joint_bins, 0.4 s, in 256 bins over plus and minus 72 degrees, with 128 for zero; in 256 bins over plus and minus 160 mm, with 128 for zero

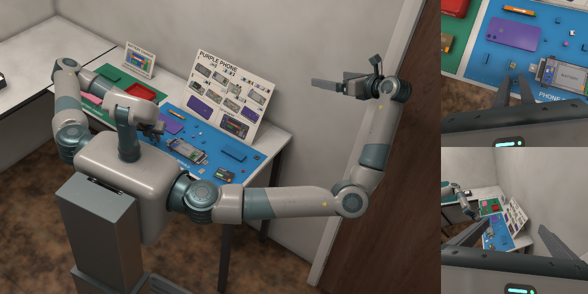R joints 100 67 -47 77 -54 90 -22, 591 -429 594, 44 78 -44, 83 -54 -13, 128. L joints 88 48 -113 131 -131 79 107, 539 247 31, 40 10 -91, 26 -96 1, 20. Torso joints 736. Base. Camera -727 -650 1537, 64 29 -71, 46 -89 5

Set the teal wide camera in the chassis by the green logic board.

128 128 128 128 128 128 128 255 127 128 128 128 127 127 127 40 128 128 128 128
